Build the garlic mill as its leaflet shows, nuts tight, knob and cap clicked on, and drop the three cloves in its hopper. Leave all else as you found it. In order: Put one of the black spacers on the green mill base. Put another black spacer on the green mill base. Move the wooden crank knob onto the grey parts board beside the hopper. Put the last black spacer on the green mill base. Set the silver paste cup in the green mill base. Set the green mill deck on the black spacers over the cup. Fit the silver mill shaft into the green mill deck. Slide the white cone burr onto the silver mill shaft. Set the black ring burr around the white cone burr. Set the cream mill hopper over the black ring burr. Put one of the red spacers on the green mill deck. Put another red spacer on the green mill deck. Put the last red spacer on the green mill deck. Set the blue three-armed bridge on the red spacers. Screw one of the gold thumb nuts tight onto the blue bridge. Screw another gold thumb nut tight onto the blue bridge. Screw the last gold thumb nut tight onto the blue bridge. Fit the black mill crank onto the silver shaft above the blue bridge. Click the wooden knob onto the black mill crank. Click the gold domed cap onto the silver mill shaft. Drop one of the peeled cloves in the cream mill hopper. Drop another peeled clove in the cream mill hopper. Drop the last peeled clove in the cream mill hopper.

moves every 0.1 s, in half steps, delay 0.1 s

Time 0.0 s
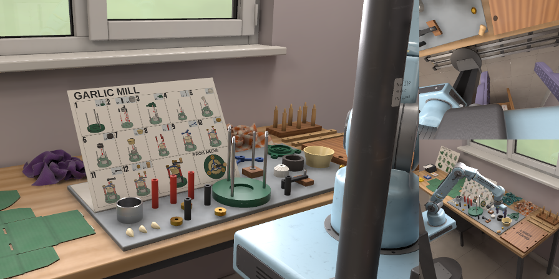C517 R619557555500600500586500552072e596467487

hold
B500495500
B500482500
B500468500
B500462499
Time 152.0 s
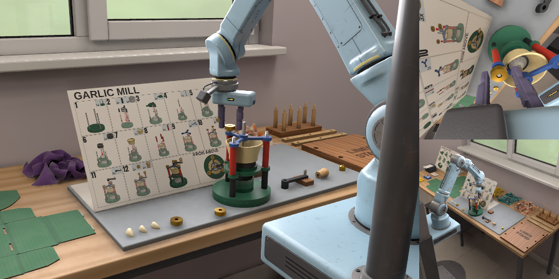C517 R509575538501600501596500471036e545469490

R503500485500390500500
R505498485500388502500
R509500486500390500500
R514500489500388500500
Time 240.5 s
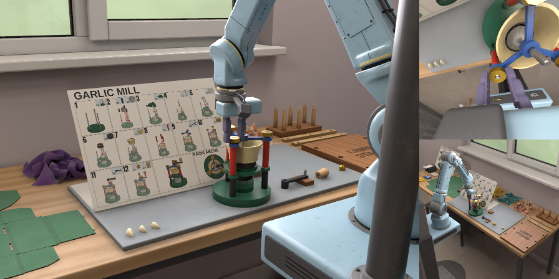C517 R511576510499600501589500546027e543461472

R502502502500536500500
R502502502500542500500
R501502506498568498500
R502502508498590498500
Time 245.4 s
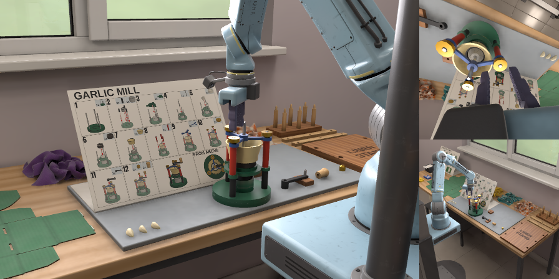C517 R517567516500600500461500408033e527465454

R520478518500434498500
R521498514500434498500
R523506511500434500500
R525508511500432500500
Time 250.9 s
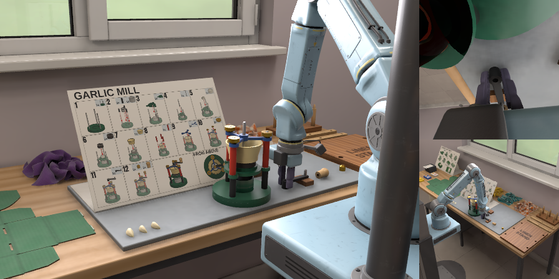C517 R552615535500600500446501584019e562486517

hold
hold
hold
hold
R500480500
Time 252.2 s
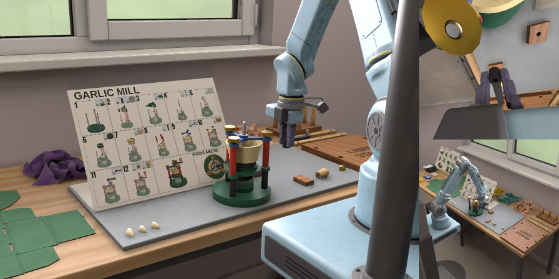C517 R550584535500600500449500586019e571464495

R426434473498534500500
R417442469498540500500
R415446468500542500500
R426456471500536500500
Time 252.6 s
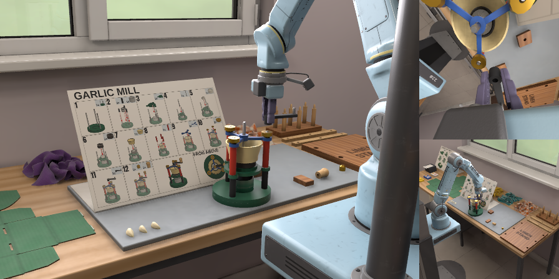C517 R535568529500600500472500596019e566458482

R441466476500528500500
R462482486500518500500
R480498492500510500500
hold
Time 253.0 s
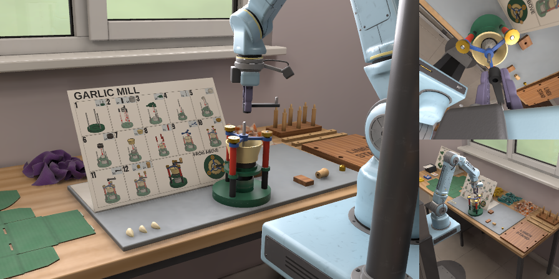C517 R522561524500600500494500600019e561456476

R498502500
hold
hold
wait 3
R501512494500502498500
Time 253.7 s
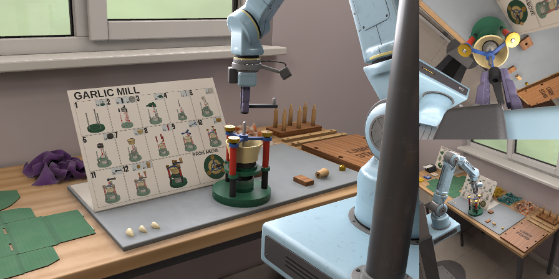C517 R521561524500600500495500600019e560457477

R502524489498504498500
R500526492
R501522496
R502516498
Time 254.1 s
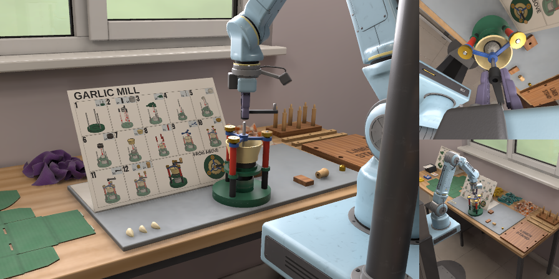C517 R521565522500600499497501600019e559458478

R500512500
hold
hold
R500500500
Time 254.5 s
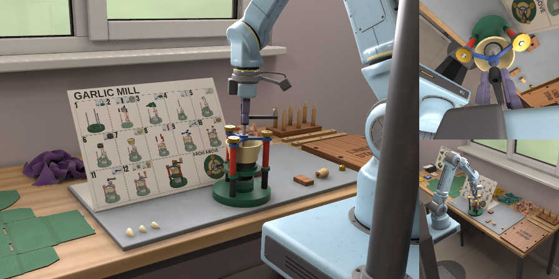C517 R521568522500600499497501600019e558458479

hold
R500504500
R500516500
R500528500
R500530500
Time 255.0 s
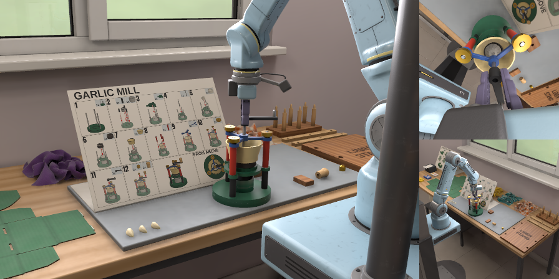C517 R521569522500600499497501600019e557459480

R502524500
R502512500
hold
hold
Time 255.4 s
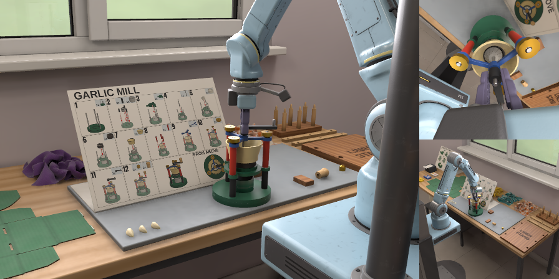C517 R521574522500600499497501600019e556461483

R500500500500500500510
hold
hold
hold
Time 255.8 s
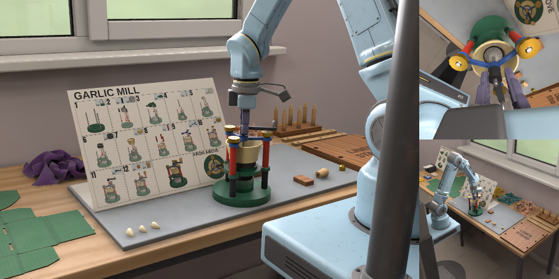C517 R521574522500600499497501600029e556461483

hold
hold
R501478496
R503456493500500500505
R513440495500496502500
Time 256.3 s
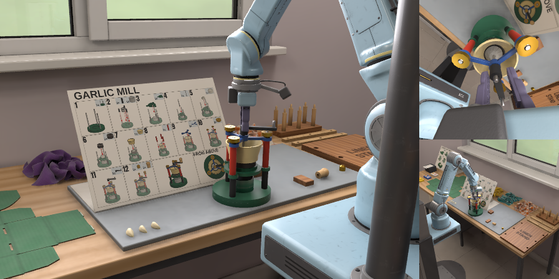C517 R521571521500600499497501600029e556460482

R528438504501492504500
R551458519500486508500
R569486534499482513500
R578512546497478515500
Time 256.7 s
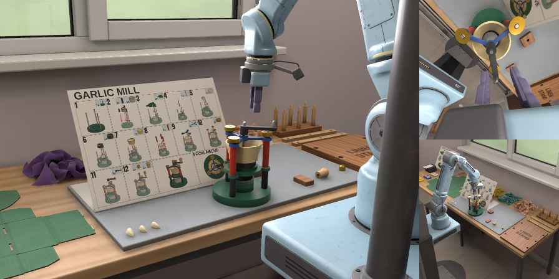C517 R529561524496600499489500599034e565455475

R585524551497476515500
R585530551497476513500
R587532550497476515500
R585530549495476515500
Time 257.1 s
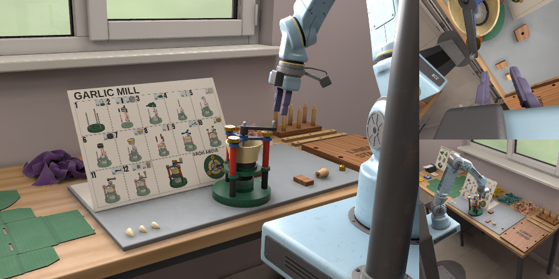C517 R547566534486599495472501596034e576457483

R587530550495476513500
R585530549495476513500
R585534549495476513500
R580546546494478511500
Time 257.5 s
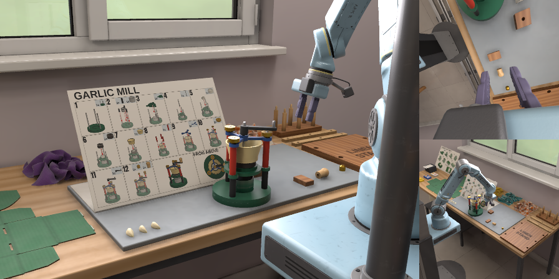C517 R566572545476596488455500589034e590463495

R568560538494482510500e552556560
R549578526495488507500e538562561
R530594516497492505500
R512596508
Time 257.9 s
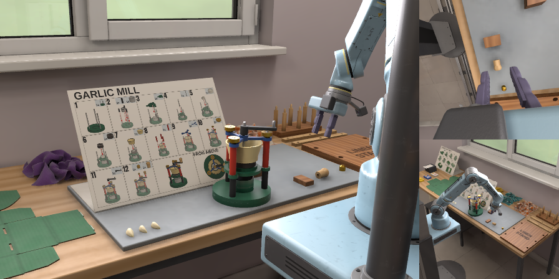C517 R579587552472594481445501583034e602476508

R502594502
R500572500
R500546500
R500520500
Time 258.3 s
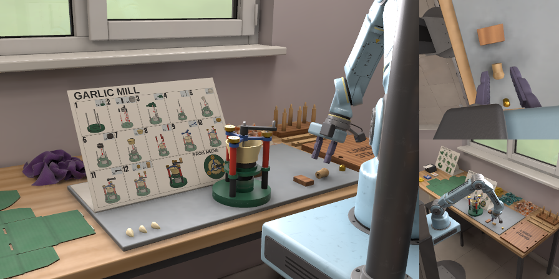C517 R580605553472594480444501583034e606488519

hold
hold
hold
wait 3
R500520500500498500500
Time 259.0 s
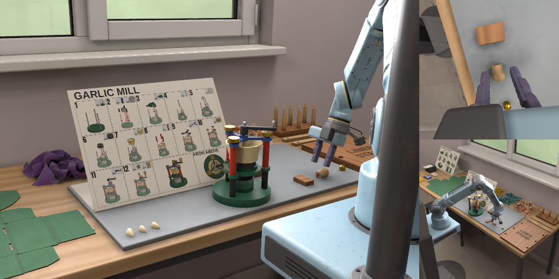C517 R580606553472594480444500583034e606490520

R500538500
R500544500
R500536500
R498520502
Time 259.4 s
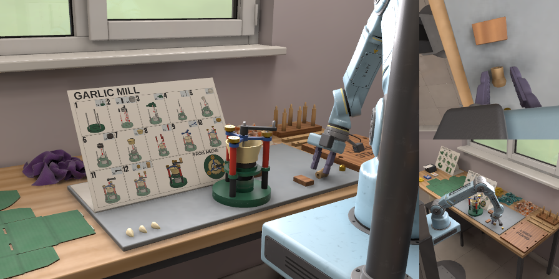C517 R580613553472594480443501582034e606495523

R497508503
hold
hold
R500500500500500500480
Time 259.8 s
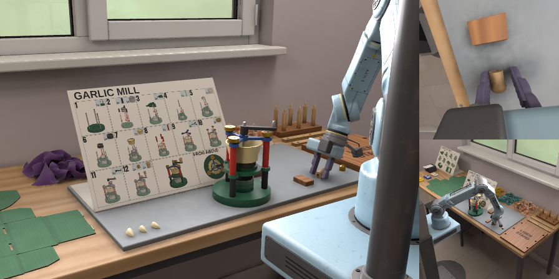C517 R580615553472594480443500582034e606497525

hold
hold
hold
hold
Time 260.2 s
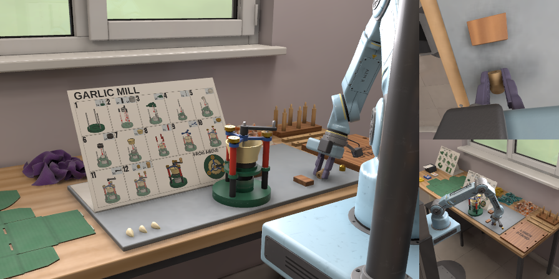C517 R580615553472594480443500582020e606497525

hold
hold
R500500500500500500490
hold
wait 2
